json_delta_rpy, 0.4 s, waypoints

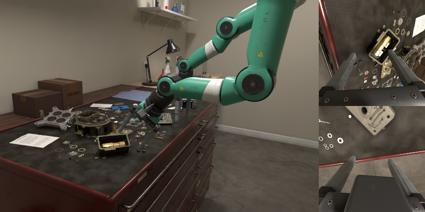R 430 -128 62, 0 0 -100, 0 -100 0, 80. L 383 261 81, 56 9 -82, 77 32 56, 80. Base. Camera -169 815 406, 60 -76 -26, -78 -63 4

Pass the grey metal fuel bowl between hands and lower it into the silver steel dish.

{"right": {"position": {"x": -0.1, "y": 0.0, "z": 0.2}, "rotation": {"roll": 0.0, "pitch": 0.1, "yaw": 0.0}}, "left": {"position": {"x": 54.0, "y": 32.5, "z": 3.6}, "rotation": {"roll": 20.5, "pitch": 9.0, "yaw": -29.0}}}
